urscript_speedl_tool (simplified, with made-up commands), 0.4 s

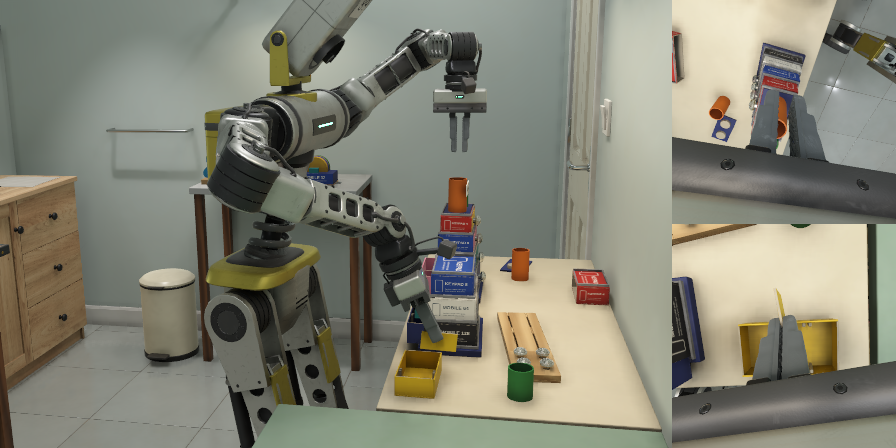R 161 483 1280, 42 91 -3, -8 0 -100, 1. L 262 216 1699, 0 100 0, -98 0 18, 11. Base. Camera 577, 0 22 98, 100 2 0

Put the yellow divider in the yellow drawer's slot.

right: speedl(in_tool([-0.081, 0.040, 0.004, -0.13, -0.02, 0.30]), a=5)
right: rq_move(255)
left: speedl(in_tool([0.000, 0.000, 0.000, 0.00, 0.00, 0.00]), a=5)
left: rq_move(228)
set_base([0.000, 0.000, 0.000])
